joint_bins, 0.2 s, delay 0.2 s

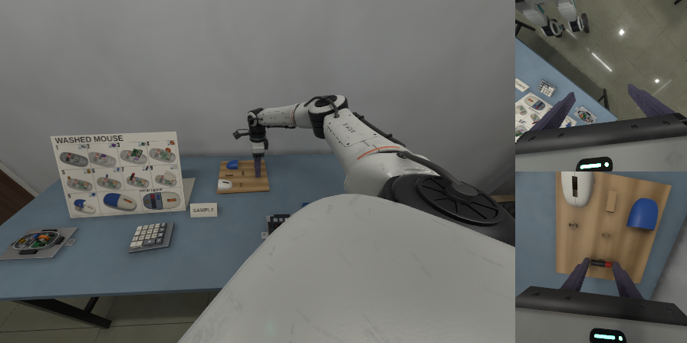R joints 89 58 -114 50 -74 71 -53, 508 -566 31, 0 0 -100, 67 -74 0, 58. L joints 135 33 -120 58 -58 108 -160, 519 319 421, 0 0 -100, 0 100 0, 128. Torso joints 371. Base. Head -52 40. Camera 122 -67 550, 47 -61 -64, -79 -61 0

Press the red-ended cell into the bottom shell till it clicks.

129 128 128 129 128 129 128 85 128 128 128 128 128 128 128 255 128 128 128 128 128 128
